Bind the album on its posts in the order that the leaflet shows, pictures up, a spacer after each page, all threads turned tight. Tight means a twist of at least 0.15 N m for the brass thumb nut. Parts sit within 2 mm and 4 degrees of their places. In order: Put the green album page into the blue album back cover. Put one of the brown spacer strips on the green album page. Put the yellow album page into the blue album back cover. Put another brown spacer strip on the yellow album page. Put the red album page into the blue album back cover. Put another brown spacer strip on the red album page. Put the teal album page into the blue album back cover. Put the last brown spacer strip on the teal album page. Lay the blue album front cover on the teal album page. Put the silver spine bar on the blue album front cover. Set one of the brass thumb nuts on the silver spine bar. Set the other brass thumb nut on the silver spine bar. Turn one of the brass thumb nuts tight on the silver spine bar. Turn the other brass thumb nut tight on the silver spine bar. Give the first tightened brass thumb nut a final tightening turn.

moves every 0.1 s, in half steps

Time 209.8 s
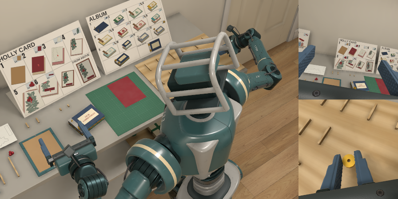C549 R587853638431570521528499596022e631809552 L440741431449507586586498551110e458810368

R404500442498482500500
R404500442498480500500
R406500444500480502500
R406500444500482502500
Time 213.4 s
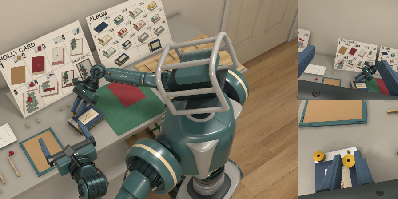C549 R423851536451570447426500568022e523814551 L440741431449507586586498551110e458810368

hold
hold
R491502489
R483504480
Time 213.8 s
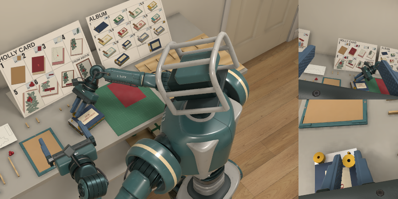C549 R422852535452569447426501567022e523814550 L441741431449507586586498551110e458810368

R479508477
R481510480502500500500
R490512487
R496514497
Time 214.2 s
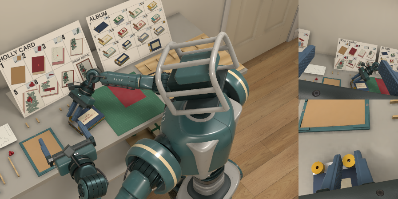C549 R419853531452570447426500567022e519812547 L440741431449507586586498551110e458810368

R500514500
R500510500
R500506500
hold
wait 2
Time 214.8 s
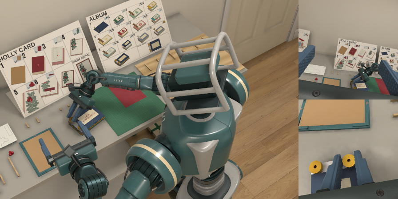C549 R418855531452570447426500567022e519813546 L441741431449507586586499551110e458810368

R500506500500500500512
hold
hold
hold
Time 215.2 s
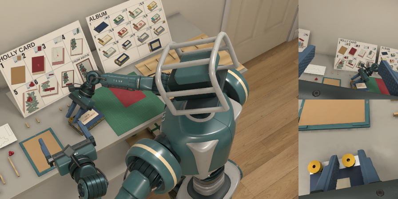C549 R418856531452570447426500567034e519813546 L440741431449507586586498551110e458810368

R502496500500500500540
R507486505500500500540
R518476514498500500540 L500500500500500500460
R542482529495500505540e546534530 L500500500500500500460
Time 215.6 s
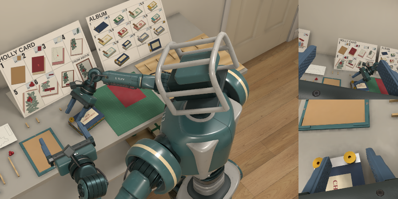C549 R421852533451569447426500567065e521814548 L440741431449507586586498551102e458810368

R566492540491500509540 L500500500500500500460
R578502544487500510540 L500500502500500500460
R576502540487500510500 L502500500500500500460
R558504531491498507500 L500500500500500500460
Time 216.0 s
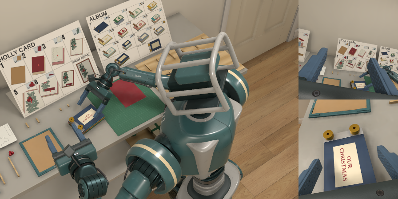C549 R437853543446561442427500568101e538824556 L441741431449507586586498551066e458810368

R537502519495498505500 L500500500500500500465
R517502510
hold
hold
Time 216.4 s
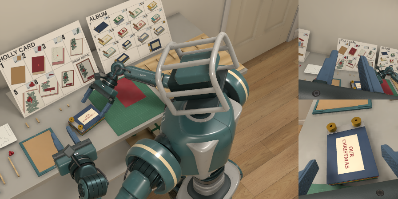C549 R440853545446559440426500567109e543826558 L441741431449507586586498551036e458810368

hold
hold
hold
R500514500
R500530500
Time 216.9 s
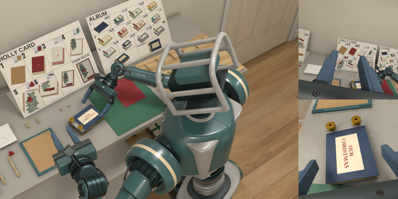C549 R440855544446559440426500567109e543826557 L441741431449507586586498551036e458810368

R500540500
R500540500
R500536500
R500526500
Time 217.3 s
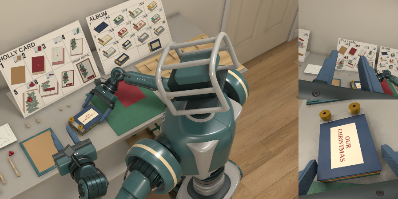C549 R440863544446559440426500567109e542828555 L441741431449507586586498551036e458810368

R500514500
hold
hold
R500500500500500500475
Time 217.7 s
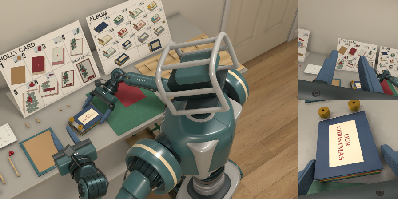C549 R440864544446559440426500567109e542828555 L441741431449507586586498551036e458810368

hold
hold
hold
hold
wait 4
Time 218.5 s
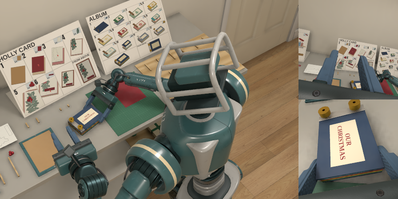C549 R440864544446559440426500567095e542828555 L441741431449507586586498551036e458810368

L496500501502500498500
L492502501503500492500
L486506502506502485500e497504506
L480510505508502481500e494508513
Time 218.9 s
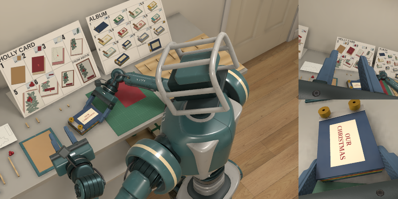C549 R440864544446559440426500567095e542828555 L439742431450508586586492551036e457810369

L475512507511502474500e492510515
L469514510512504468500e492510515
L466520515513504464500e490512519
L462524519515504458500e489514524
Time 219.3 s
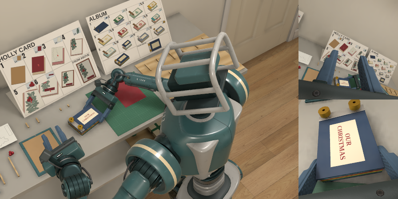C549 R440864544446559440426500567095e542828555 L432746434455512589582465546036e456812372

L459528524516504452500e487514526
L453534528515504448500e488514528
L452538536513504444500e484514532
L454544546512504440500e483514539
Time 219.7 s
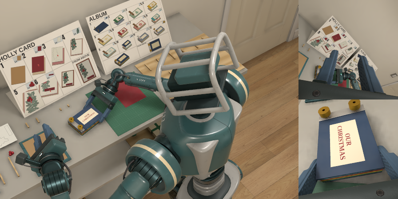C549 R440864544446559440426500567095e542828555 L422753441465519592561431538036e453815378

L455550556510504436500e483514541
L458556564508504434500e483514543
L463560573503504431500e480512547
L470564583499502430500e480510549
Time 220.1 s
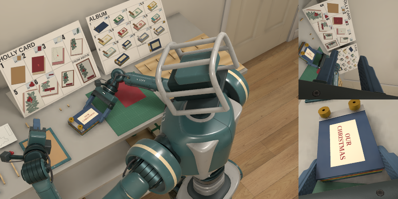C549 R440864544446559440426500567095e542828555 L414763454478528594526409533036e448818388

L478568592495502430500e480508551
L487574599491500431500e481506555
L495578603485500431500e481502557
L506578606477498434500e481498559
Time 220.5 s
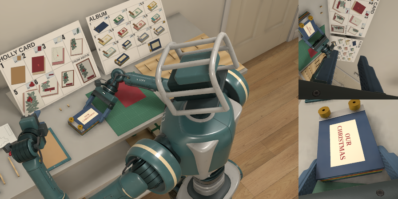C549 R440864544446559440426500567095e542828555 L411779475498541591478411540036e444820400

L516580605472496437500
L524580604468494442500
L531582599465490448500
L538582594460488455500e485486558
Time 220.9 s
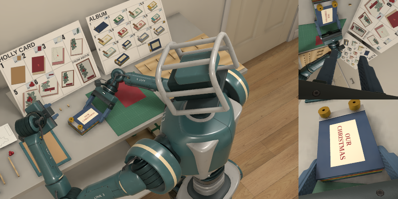C549 R440864544446559440426500567095e542828555 L417798500518561577439445557036e441818413

L543582585457486461500e487482554
L544580573455484468500e489480554
L543580563454482474500e491480554
L539576553453480480500e491476554
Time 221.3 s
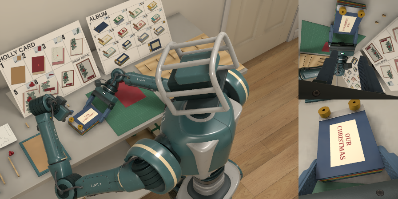C549 R440864544446559440426500567095e542828555 L426816515526579555423482562036e438814425

L534572544454478486500e492474549
L528566533457476494500e496476545
L523562523460476499500e498478543
L516556516462476503500e499478538
